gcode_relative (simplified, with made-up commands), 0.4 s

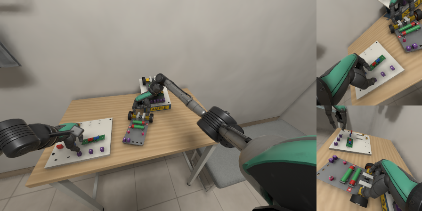R 582 -152 902, -29 18 -94, 52 85 0, 37, tips 16 11 125, 15 83 126, 6 43 75, -10 40 66, -21 39 59. L 466 136 936, 0 -1 -100, -98 21 0, 14, tips 15 -26 125, 15 -67 126, 6 -43 74, -10 -40 66, -21 -39 60. Base. Head -24 34. Camera 117 -35 1345, 70 -34 -63, -41 -91 4

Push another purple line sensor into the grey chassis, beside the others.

T1 G91 G1 X0.0 Y0.0 Z0.0 A0.0 B0.0 C0.0 S22.3
T1 M100 (thumb) 1.0 0.2 -0.9
T2 G91 G1 X0.6 Y16.9 Z-14.9 A0.3 B-0.3 C1.6 S13.7
